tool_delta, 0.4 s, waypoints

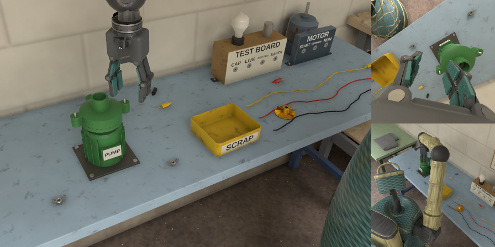R -107 508 773, 0 100 0, -96 0 28, 58. Camera 1519, 3 62 79, 100 -5 0

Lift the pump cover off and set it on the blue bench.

R508563494499501569500
